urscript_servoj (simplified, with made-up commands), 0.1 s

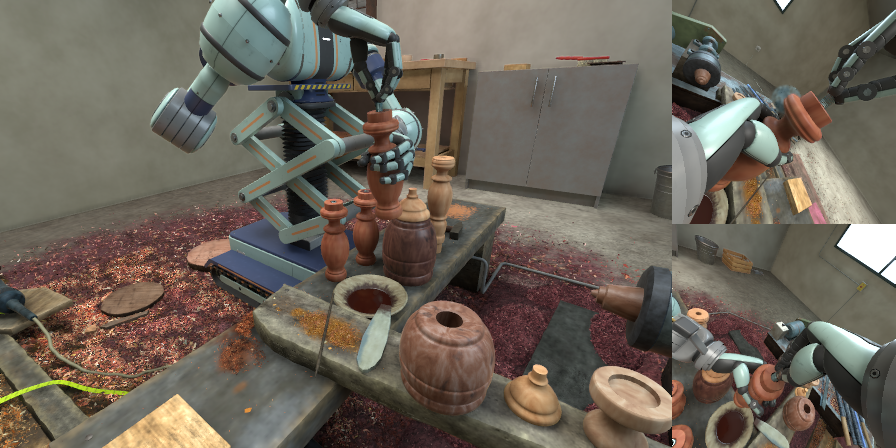R joints 27 50 2 124 71 -92 7, 475 -297 712, 6 12 -99, 87 49 11, 0, tips 14 43 124, 21 52 126, 4 51 124, -12 51 122. L joints 41 -4 -70 81 4 -21 117, 475 -320 600, -13 -97 -19, -99 13 2, 9, tips 13 -34 125, 21 -61 125, 5 -55 119, -15 -77 123. Torso joints 71. Camera 796 -819 722, -58 72 -38, 78 62 -3
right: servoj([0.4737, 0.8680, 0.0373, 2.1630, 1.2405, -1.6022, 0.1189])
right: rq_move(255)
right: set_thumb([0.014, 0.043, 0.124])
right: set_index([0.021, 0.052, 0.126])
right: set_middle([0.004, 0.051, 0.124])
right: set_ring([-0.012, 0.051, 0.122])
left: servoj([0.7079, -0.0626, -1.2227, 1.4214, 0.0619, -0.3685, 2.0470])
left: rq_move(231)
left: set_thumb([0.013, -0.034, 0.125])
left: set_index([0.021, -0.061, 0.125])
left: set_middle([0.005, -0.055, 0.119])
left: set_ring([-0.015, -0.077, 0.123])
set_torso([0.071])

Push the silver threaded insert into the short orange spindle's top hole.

right: servoj([0.4281, 0.8596, 0.0384, 2.1702, 1.2176, -1.5767, 0.1065])
right: set_thumb([0.015, 0.050, 0.121])
right: set_index([0.021, 0.046, 0.124])
right: set_middle([0.004, 0.050, 0.124])
right: set_ring([-0.012, 0.047, 0.122])
left: servoj([0.7179, -0.0626, -1.2259, 1.4311, 0.0672, -0.3809, 2.0465])
left: rq_move(254)
left: set_thumb([0.011, -0.059, 0.117])
left: set_index([0.022, -0.056, 0.124])
left: set_middle([0.005, -0.051, 0.117])
left: set_ring([-0.014, -0.068, 0.123])
